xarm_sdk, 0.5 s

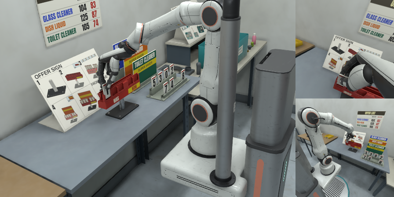R 566 14 1038, 8 33 -94, 100 -2 8, 0, tips 21 57 176, 33 78 178, 8 78 177, -14 60 79, -31 59 72. Base. Camera -358 980 1626, 52 -72 -46, -83 -55 -7
arm.set_servo_cartesian([566.1, 14.4, 1037.7, 175.3, -19.2, 90.6])
arm.set_gripper_position(0)
arm.move_thumb(21.1, 56.5, 176.2)
arm.move_index(33.1, 77.7, 177.7)
arm.move_middle(8.4, 77.8, 177.2)
arm.move_ring(-14.1, 60.1, 79.5)
arm.move_little(-31.2, 59.3, 72.2)
base.move(0.0, 0.0, 0.0)

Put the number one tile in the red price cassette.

arm.set_servo_cartesian([565.7, 13.9, 1024.0, 175.3, -19.3, 90.6])
arm.set_gripper_position(17)
arm.move_thumb(21.1, 55.4, 176.3)
arm.move_index(33.3, 79.9, 177.8)
arm.move_middle(8.5, 78.8, 177.2)
arm.move_ring(-14.0, 59.3, 79.5)
arm.move_little(-30.6, 59.3, 72.2)
base.move(-0.1, 0.0, 0.0)
